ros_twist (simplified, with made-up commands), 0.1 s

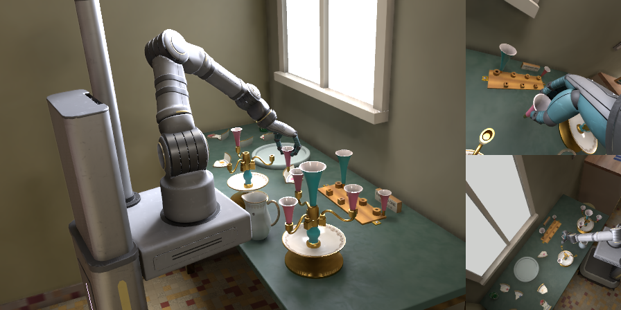R 463 147 201, 13 10 -99, 62 -79 0, 19, tips 13 22 104, 20 53 105, 5 54 104. Base. Camera -328 -958 761, 44 81 -38, 86 -50 -7

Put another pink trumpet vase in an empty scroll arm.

twist: {linear: {x: -0.188, y: 0.130, z: 0.069}, angular: {x: 0.01, y: 0.00, z: -0.11}}
gripper: {position: 0.004}
thumb: {thumb_x: 0.000, thumb_y: 0.000, thumb_z: 0.000}
index: {index_x: 0.000, index_y: 0.000, index_z: 0.000}
middle: {middle_x: 0.000, middle_y: 0.000, middle_z: 0.000}
cmd_vel: {linear: {x: 0.000, y: 0.000}, angular: {z: 0.00}}
